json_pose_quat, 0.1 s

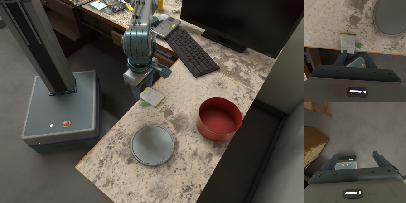R 724 -239 140, 0 0 -100, 0 -100 0, 110. L 440 510 74, -4 4 -100, 69 -72 -6, 54. Camera 886 473 642, -57 9 -82, 15 99 1
{"right": {"position": [0.724, -0.239, 0.140], "rotation": [0.001, 1.000, 0.000, -0.001], "gripper": 0.110}, "left": {"position": [0.440, 0.510, 0.074], "rotation": [0.027, -0.927, -0.374, 0.010], "gripper": 0.054}}

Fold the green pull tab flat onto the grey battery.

{"right": {"rotation": [0.001, 1.000, 0.000, 0.000]}, "left": {"position": [0.445, 0.517, 0.043]}}
